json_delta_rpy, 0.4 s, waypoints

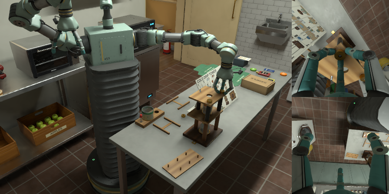R 363 -267 607, 0 0 -100, 0 100 0, 142, tips 0 -82 147, 71 41 147, -71 41 147. L 553 513 301, 0 0 -100, 97 26 0, 28, tips 0 23 145, 18 -14 146, -19 -10 145. Base. Camera 1543 -372 1001, -80 33 -51, 38 92 -1

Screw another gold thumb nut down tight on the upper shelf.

{"right": {"position": {"x": 0.2, "y": 0.1, "z": 0.0}}, "left": {"position": {"x": 1.1, "y": 0.4, "z": 0.3}, "rotation": {"roll": -0.2, "pitch": -0.5, "yaw": 57.3}, "grip": 0.09, "thumb": {"thumb_x": 0.0, "thumb_y": -0.1, "thumb_z": 0.0}, "index": {"index_x": -2.3, "index_y": 0.5, "index_z": -0.6}, "middle": {"middle_x": 2.7, "middle_y": 3.7, "middle_z": -1.8}}, "base": {"forward": 0.2, "left": 0.1, "turn_left": 0.0}}
